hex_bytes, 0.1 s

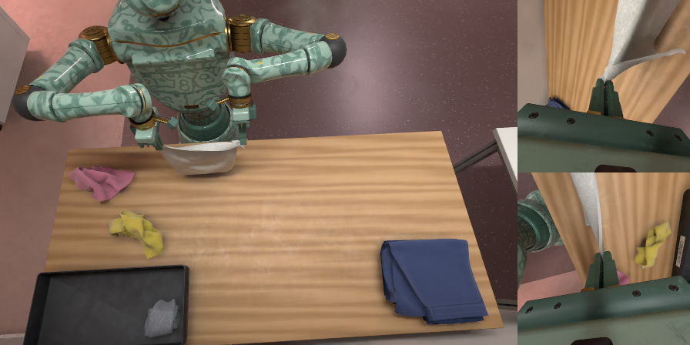R -320 828 415, 1 99 -11, 5 -11 -99, 3. L -53 831 435, 3 85 -53, -6 53 84, 3. Base. Camera 1108, 0 93 36, 100 0 0

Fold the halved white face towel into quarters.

80A8458697C97F37FDFD97F37E4886800800800FFF800800800
